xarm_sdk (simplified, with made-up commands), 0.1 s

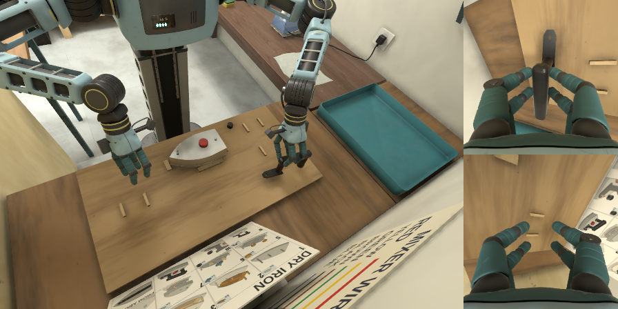R 453 -267 935, 39 -3 -92, 89 27 37, 33, tips 19 -24 131, 19 25 131, -19 25 131, -19 -25 131. L 591 165 913, 35 -5 -93, -92 13 -36, 21, tips 19 18 130, 19 -19 130, -19 -19 130, -19 18 131. Base. Camera 803 -249 1507, -42 36 -83, 49 86 13
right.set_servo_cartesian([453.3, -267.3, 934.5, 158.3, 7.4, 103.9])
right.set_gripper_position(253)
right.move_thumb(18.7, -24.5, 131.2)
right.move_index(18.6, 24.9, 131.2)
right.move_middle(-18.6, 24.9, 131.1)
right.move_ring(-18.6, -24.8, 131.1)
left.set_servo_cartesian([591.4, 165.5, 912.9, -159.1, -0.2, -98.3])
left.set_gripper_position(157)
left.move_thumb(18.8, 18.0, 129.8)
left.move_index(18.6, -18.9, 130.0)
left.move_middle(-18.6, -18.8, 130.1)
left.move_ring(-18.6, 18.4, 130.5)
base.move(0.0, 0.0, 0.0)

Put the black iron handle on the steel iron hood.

right.set_servo_cartesian([453.1, -267.4, 934.6, 158.3, 7.4, 103.9])
right.set_gripper_position(251)
right.move_thumb(18.7, -24.4, 131.2)
right.move_index(18.6, 24.8, 131.3)
right.move_middle(-18.6, 24.7, 131.2)
right.move_ring(-18.6, -24.6, 131.1)
left.set_servo_cartesian([586.3, 159.4, 919.3, -159.1, -0.2, -97.8])
left.set_gripper_position(47)
left.move_thumb(18.7, -5.3, 118.1)
left.move_index(18.6, 15.1, 111.0)
left.move_middle(-18.6, 16.1, 110.1)
left.move_ring(-18.6, -17.8, 109.0)
